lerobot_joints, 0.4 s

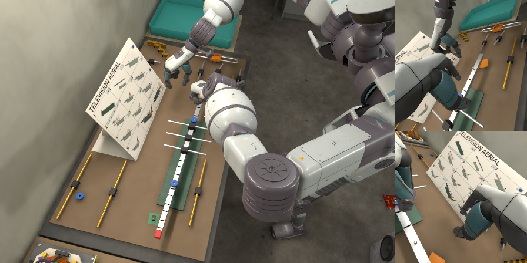R joints 124 72 -117 122 53 -45 58, 647 -298 131, -1 7 -100, 99 17 0, 25, tips 21 26 153, 22 89 155, 9 54 93. L joints 120 27 -108 119 61 -44 43, 561 -137 151, -1 1 -100, -47 88 1, 38, tips 21 -18 153, 22 -99 154, 9 -55 93. Torso joints 465. Base. Camera 730 688 1119, -11 -58 -80, -99 13 5
{"right_j1.pos": 123.8, "right_j2.pos": 72.1, "right_j3.pos": -116.7, "right_j4.pos": 122.3, "right_j5.pos": 52.8, "right_j6.pos": -45.4, "right_j7.pos": 58.3, "right_grip.pos": 21, "right_thumb_x.pos": 21.3, "right_thumb_y.pos": 26.3, "right_thumb_z.pos": 153.2, "right_index_x.pos": 22.1, "right_index_y.pos": 89.2, "right_index_z.pos": 155.0, "right_middle_x.pos": 8.7, "right_middle_y.pos": 53.7, "right_middle_z.pos": 92.7, "left_j1.pos": 119.7, "left_j2.pos": 27.1, "left_j3.pos": -108.0, "left_j4.pos": 119.2, "left_j5.pos": 61.3, "left_j6.pos": -44.1, "left_j7.pos": 43.1, "left_grip.pos": 32, "left_thumb_x.pos": 21.4, "left_thumb_y.pos": -17.9, "left_thumb_z.pos": 153.4, "left_index_x.pos": 21.6, "left_index_y.pos": -98.5, "left_index_z.pos": 154.2, "left_middle_x.pos": 8.8, "left_middle_y.pos": -54.6, "left_middle_z.pos": 92.5, "t1.pos": 465.5, "forward.pos": 0.0, "left.pos": 0.0, "turn_left.pos": 0.0}

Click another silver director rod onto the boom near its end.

{"right_j1.pos": 124.9, "right_j2.pos": 79.4, "right_j3.pos": -119.8, "right_j4.pos": 113.7, "right_j5.pos": 69.0, "right_j6.pos": -35.4, "right_j7.pos": 33.8, "right_grip.pos": 21, "right_thumb_x.pos": 20.7, "right_thumb_y.pos": 26.5, "right_thumb_z.pos": 152.9, "right_index_x.pos": 22.0, "right_index_y.pos": 89.1, "right_index_z.pos": 155.0, "right_middle_x.pos": 8.7, "right_middle_y.pos": 53.9, "right_middle_z.pos": 92.9, "left_j1.pos": 117.2, "left_j2.pos": 16.3, "left_j3.pos": -107.0, "left_j4.pos": 115.0, "left_j5.pos": 60.0, "left_j6.pos": -44.2, "left_j7.pos": 43.4, "left_grip.pos": 32, "left_thumb_x.pos": 21.6, "left_thumb_y.pos": -17.8, "left_thumb_z.pos": 153.4, "left_index_x.pos": 21.6, "left_index_y.pos": -98.7, "left_index_z.pos": 154.2, "left_middle_x.pos": 8.8, "left_middle_y.pos": -54.6, "left_middle_z.pos": 92.7, "t1.pos": 466.0, "forward.pos": -0.1, "left.pos": 0.0, "turn_left.pos": 0.0}
